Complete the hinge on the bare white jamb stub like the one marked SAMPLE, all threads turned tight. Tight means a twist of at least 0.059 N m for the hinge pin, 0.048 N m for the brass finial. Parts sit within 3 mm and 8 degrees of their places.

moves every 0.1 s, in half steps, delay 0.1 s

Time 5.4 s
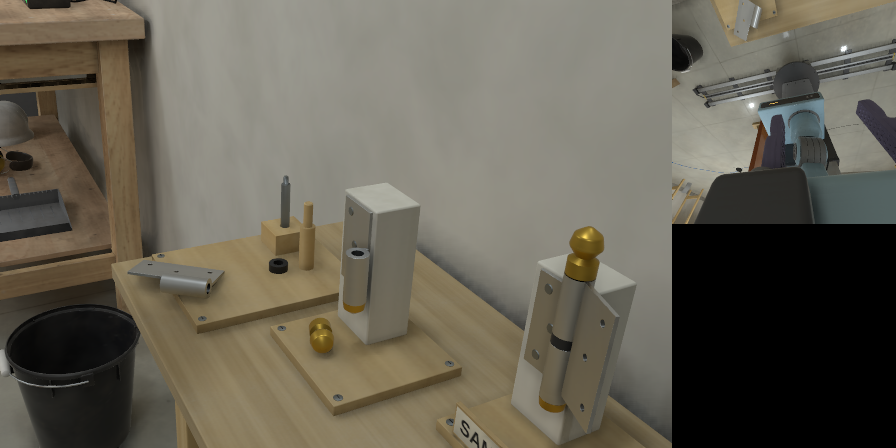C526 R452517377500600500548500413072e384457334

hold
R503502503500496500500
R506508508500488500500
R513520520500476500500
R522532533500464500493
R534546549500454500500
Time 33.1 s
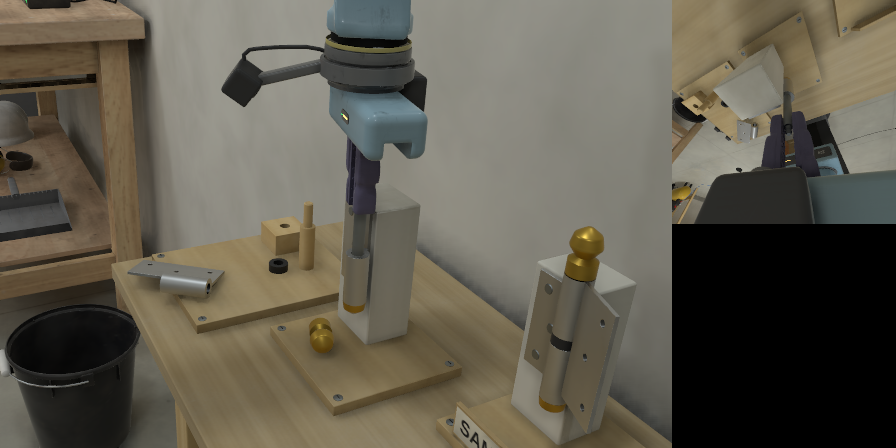C526 R509559383501600501517501401009e439478355

R504500499500610500500
R505500497500614500500
R505500497500616500500
R504500495500616500500
R504500495501616498500
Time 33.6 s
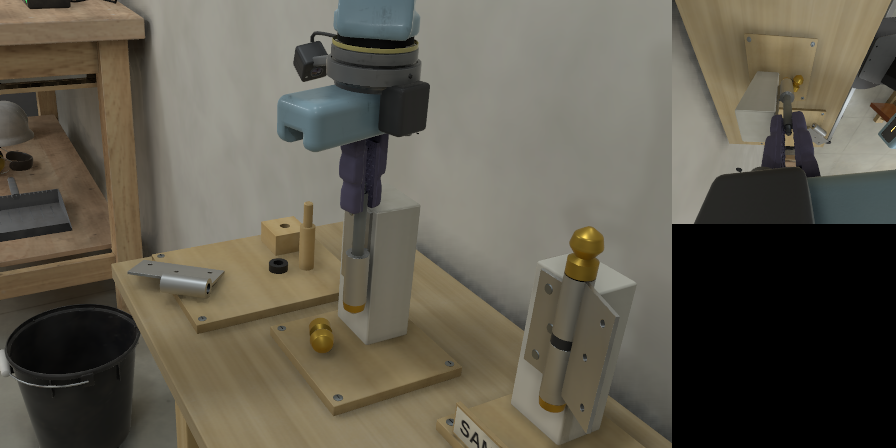C526 R510559383500600501422501438009e437480363

R502500494501616498500
R500500494500618500500
R500500494500616500500
R498498493501616498500
R496498493501616498500
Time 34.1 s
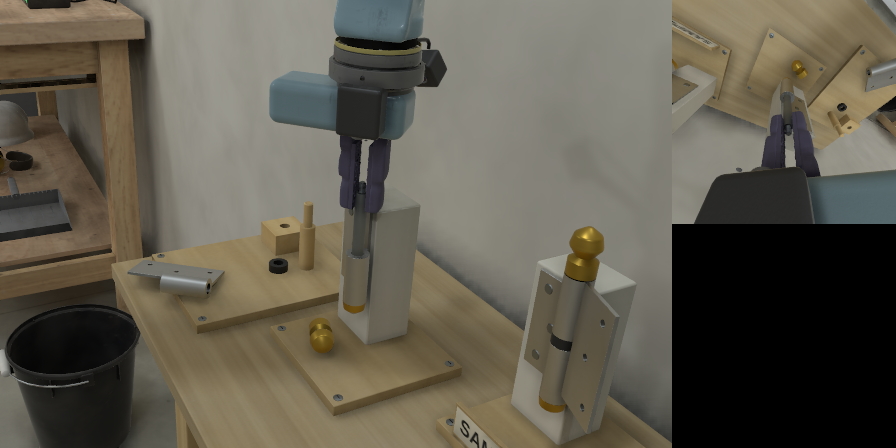C526 R511560382500600500408500540009e434483372

R495498495501620498500
R495498495500614500500
R497498497500588500500
R499498498501562498500
R497498497501550498500
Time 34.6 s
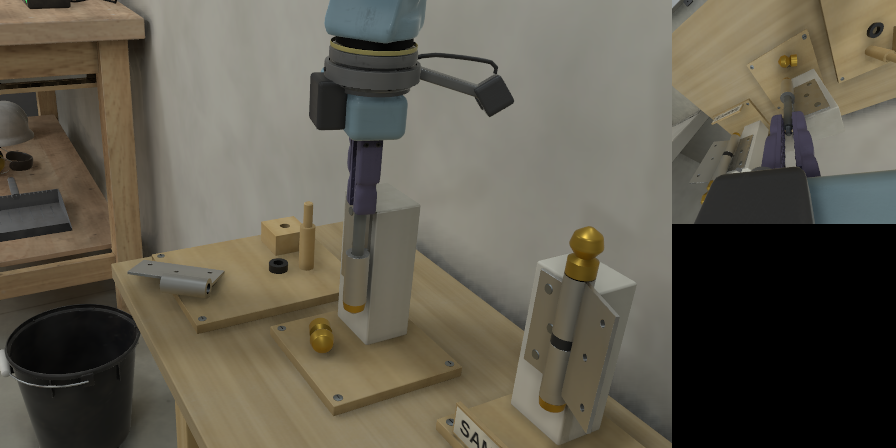C526 R510560381500600501480499598009e431487382

R497498497500546500500
R499498498500544500500
R499498498498544499500
R499498498498546499500e496524530
R499498498500544500500e495534540
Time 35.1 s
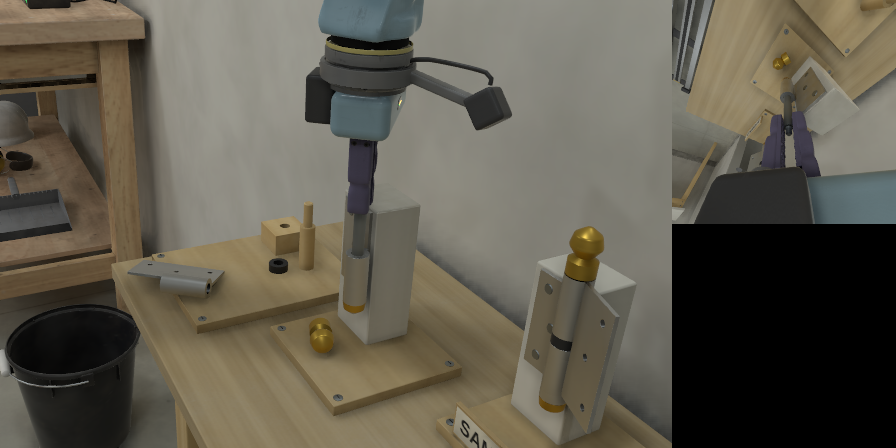C526 R509560381501600501524499597009e430490387

R499498498500526500500
hold
hold
R499500498498500499500
hold
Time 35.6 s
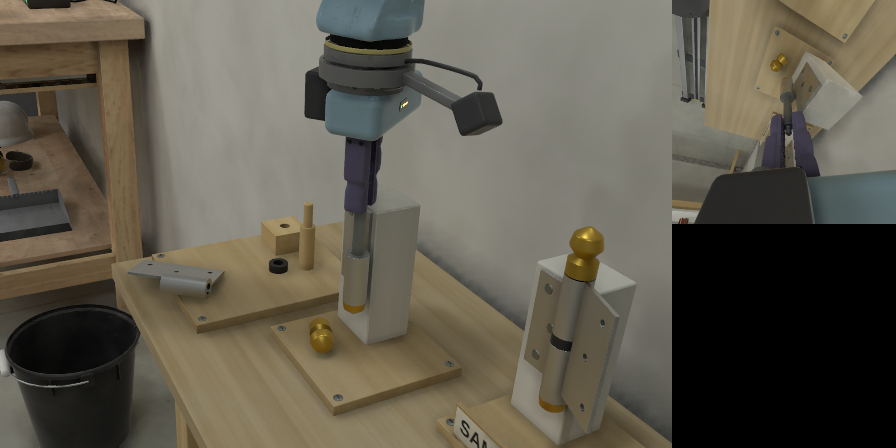C526 R509560381501600501539499592009e429494392

hold
R500500494500498500510e501504504
R498500491500492500507e501504504
R500500492498454501500e504490487
R504500499498414501500
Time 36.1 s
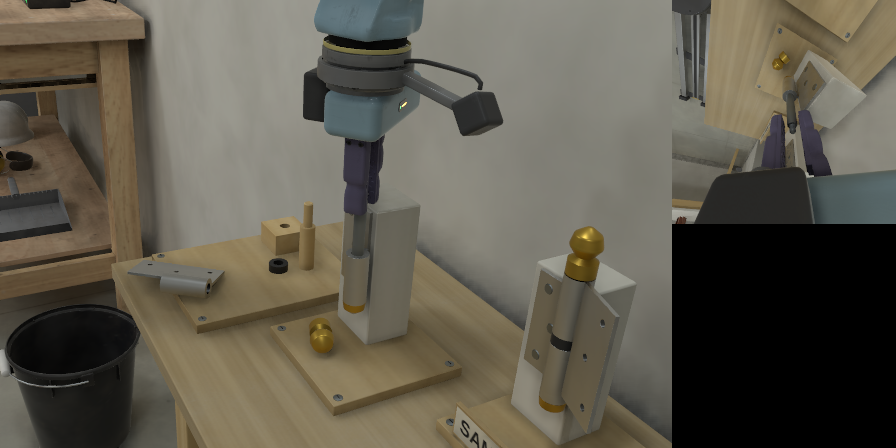C526 R509560380501600501534499594016e429495393

R508500500500396500500
R506500500500400500494
R503500503499438502500
R499500504499478502488
R498500501500498500500
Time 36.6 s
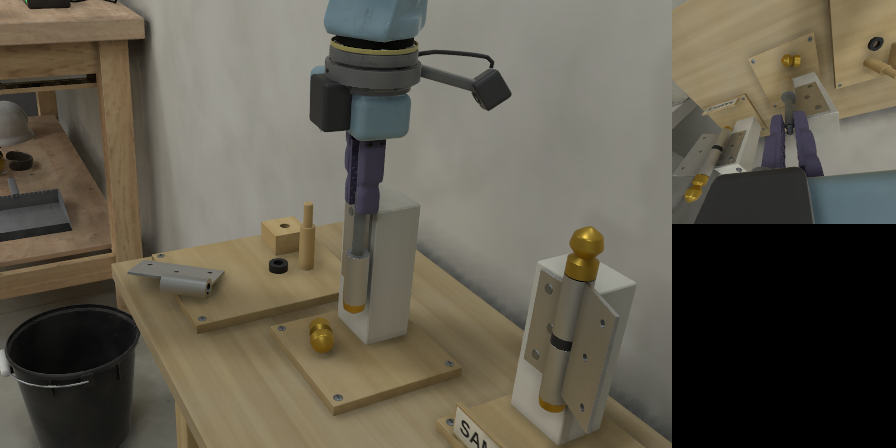C526 R510559381500600501461500592010e431489384

hold
hold
R499500498500506500500
R499500498500522500500
R499500498500538500500
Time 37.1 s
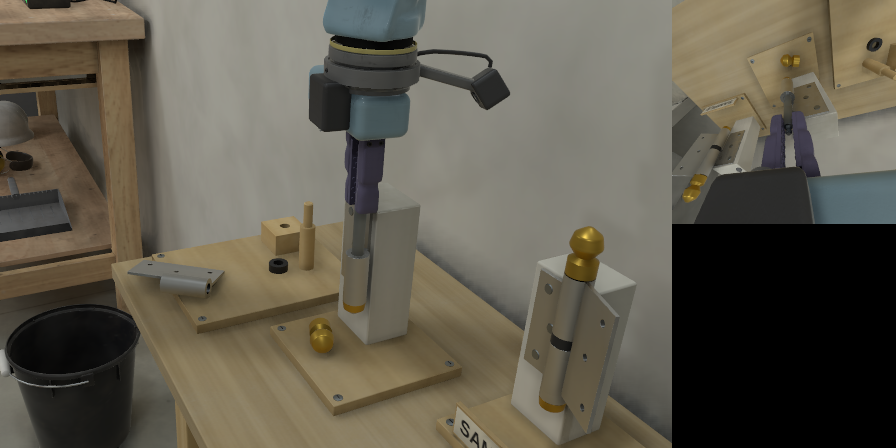C526 R510559381501600501463499593009e431488384

R499500498500546500500
R499500498500548500500
R499500498500548500500
R499500498498548499500
R499500498498550499500
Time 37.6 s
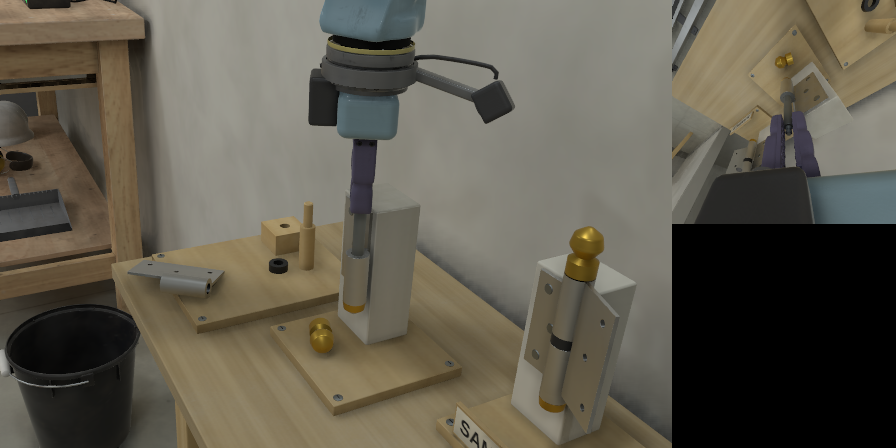C526 R509560381500600501503499600009e430492388

R499500498500550500500
R499500498500548500500e497530532
R499500498498544499500e498544543
R499500498498528499500
hold
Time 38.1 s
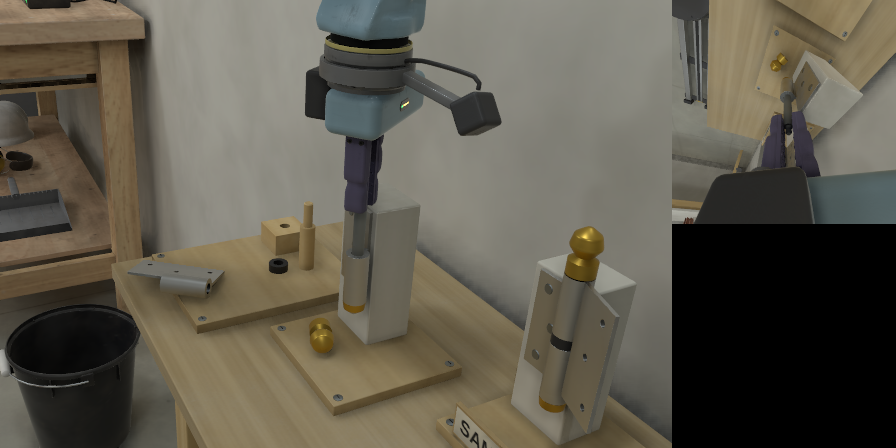C526 R509560381500600501544499590009e429499396

hold
R499500498500502500500
hold
hold
R499500496498500499510e500510508
R497500495498500499508e501514513
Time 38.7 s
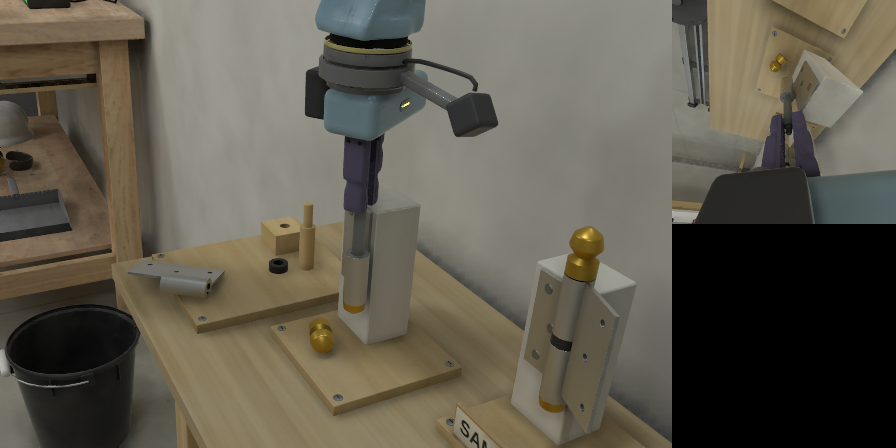C526 R509560381501600501545499589009e429500397

R497500497e501514511
R499500498e502510509
Re500508506
hold
hold
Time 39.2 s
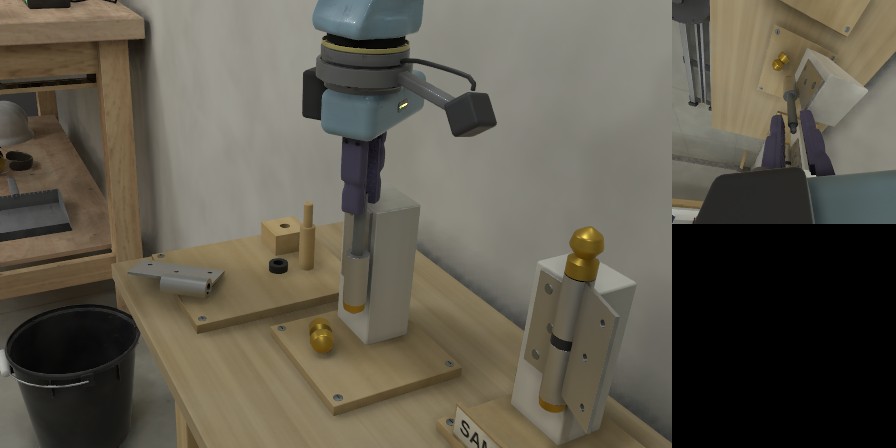C526 R509559380501600500545499589017e429503400

hold
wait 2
R500492500
R499484502
R496474505
R492472514500496500500
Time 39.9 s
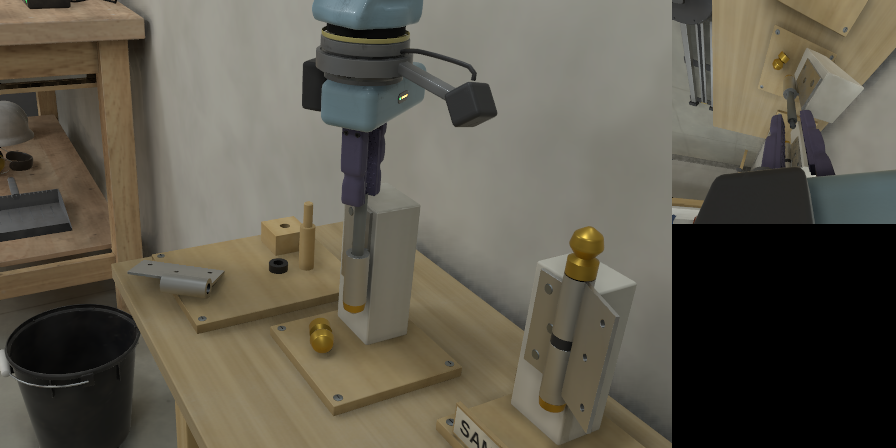C526 R508557380501600500545499589017e429502399

R486478527500488500500
R481492538500480500503
R474516551500466500500
R469538560499454502506
R468554564499446502500
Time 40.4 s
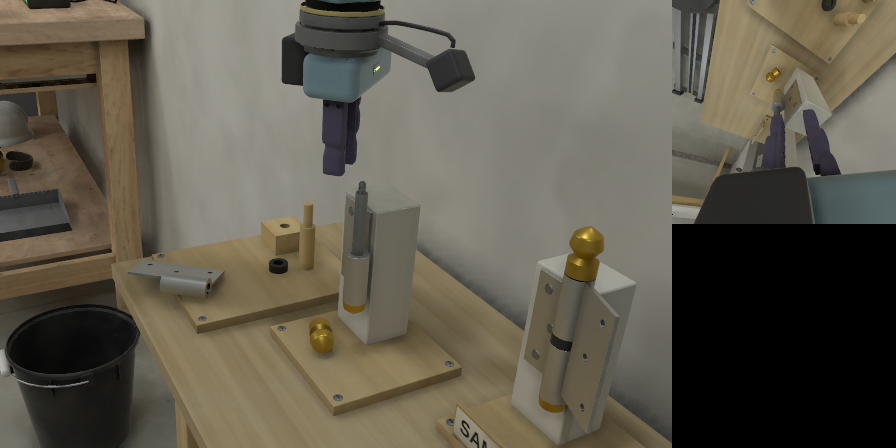C526 R503556390501600501526499597022e423499400

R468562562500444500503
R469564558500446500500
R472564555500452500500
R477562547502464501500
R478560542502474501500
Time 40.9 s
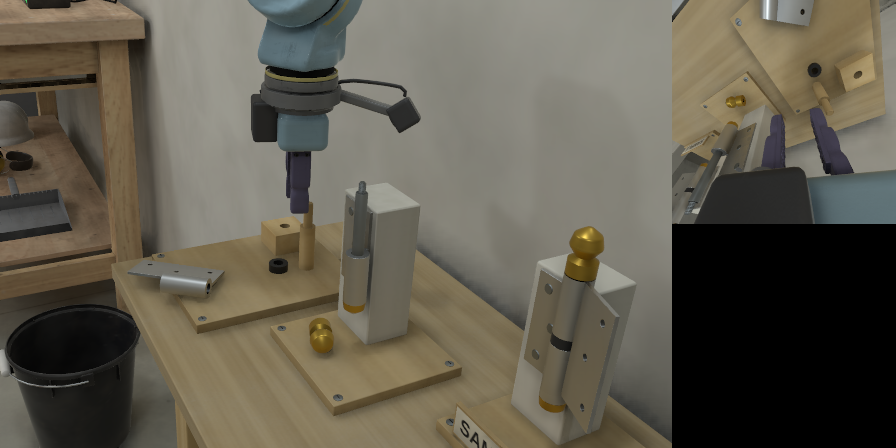C526 R495573406500600501478500598027e416502406

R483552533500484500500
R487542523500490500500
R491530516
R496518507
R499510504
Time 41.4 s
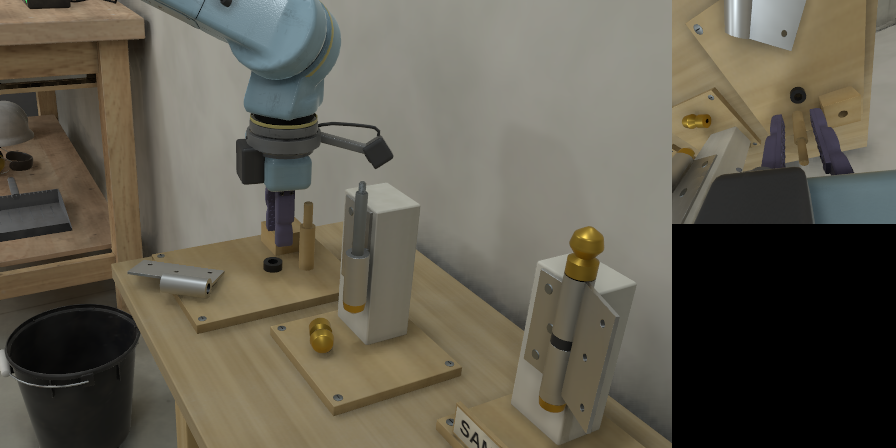C526 R492584413500600501467499594027e414507411

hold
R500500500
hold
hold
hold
